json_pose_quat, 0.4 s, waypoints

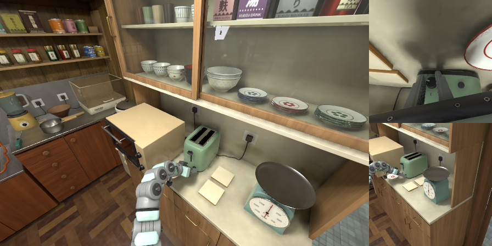R 740 372 837, 75 -13 -64, -7 96 -28, 22. Base. Camera 288 57 1544, 64 54 -55, 65 -76 0
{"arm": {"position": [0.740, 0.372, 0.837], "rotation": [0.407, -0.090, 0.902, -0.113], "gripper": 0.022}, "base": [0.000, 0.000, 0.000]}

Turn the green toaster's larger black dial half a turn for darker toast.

{"arm": {"position": [0.741, 0.373, 0.836], "rotation": [0.405, -0.025, 0.913, 0.032], "gripper": 0.013}}
